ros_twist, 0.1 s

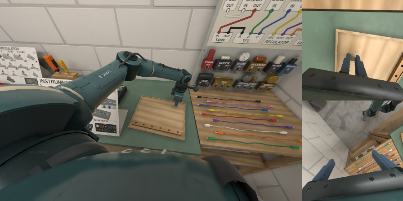R 314 -475 438, 0 0 -100, 0 100 0, 110. L 574 132 55, 0 1 -100, -98 -21 0, 15. Base. Head 31 47. Camera 98 41 571, 58 35 -73, 52 -86 0

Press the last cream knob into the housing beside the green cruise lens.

right_twist: {linear: {x: 0.000, y: 0.000, z: 0.000}, angular: {x: 0.00, y: 0.00, z: 0.00}}
right_gripper: {position: 0.110}
left_twist: {linear: {x: -0.050, y: 0.124, z: 0.127}, angular: {x: 0.00, y: 0.00, z: 0.00}}
left_gripper: {position: 0.000}
cmd_vel: {linear: {x: 0.000, y: 0.000}, angular: {z: 0.00}}
head: {pan: 0.00, tilt: 0.00}
